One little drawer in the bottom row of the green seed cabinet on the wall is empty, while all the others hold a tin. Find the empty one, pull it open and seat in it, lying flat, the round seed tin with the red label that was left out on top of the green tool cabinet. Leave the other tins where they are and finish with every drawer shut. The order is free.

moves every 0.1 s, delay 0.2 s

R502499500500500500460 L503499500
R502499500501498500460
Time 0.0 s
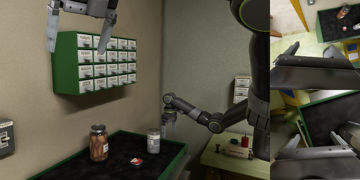C508 R550612556500600500438500422110e609582521 L467493368469590530572501570110e546473323

R501499500502494501460
R500499500504490501460
R500498501505487500461
R499497501506485500500
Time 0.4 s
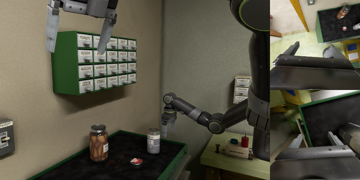C508 R550612557500600502442502418086e609583520 L467493368469590530572501570110e546473323

R499497501506484500500
R500497501506484499500
R500496501507483499500
R499495501507483499500
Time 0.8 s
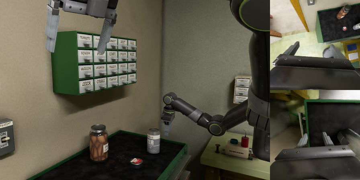C508 R549611557499599511463510408054e609584518 L467493368469590530572501570110e546473323

R499495501507484498500
R499494500507484498500
R499493500507483498500
R499493500507483497500
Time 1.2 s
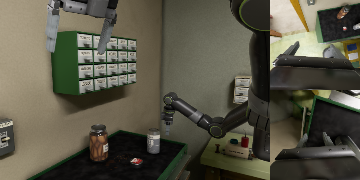C508 R548609557497598521487520403054e608586515 L467493368469590530572501570110e546473324

R499493500507484497500
R499492499507484497500
R498491499507484497500
R498490499507484496500
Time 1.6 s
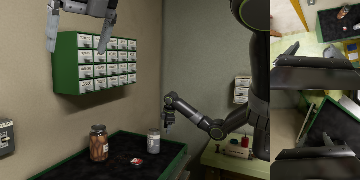C508 R547606557495595530513530406054e607588511 L467493368469590530572501570110e546473324

R497489499507484496500
R496488499507484496500
R496488498507484496500
R495487497507484495500
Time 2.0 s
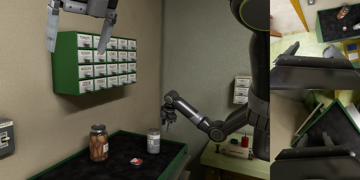C508 R545602557492593537535537414054e606589508 L467493368469590530572501570110e546473324

R495486497507484495500
R494485497507484495500
R493485496507484495500
R491484496507484496500
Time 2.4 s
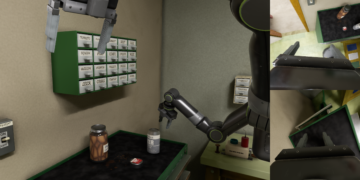C508 R542596555488588545560543432054e604589505 L467493368469590530572501570110e546473324

R491483495507484496500
R490481494506484495500
R488480494507484495500
R486480493507484496500
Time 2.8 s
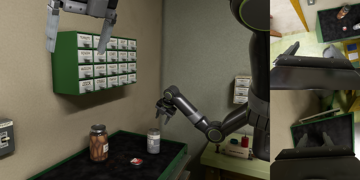C508 R537589553482584551577544454054e601587502 L467493368469590530572501570110e546473324

R485479491507484496500
R485477491507484496500
R484477490507484496500
R482476489507484497500
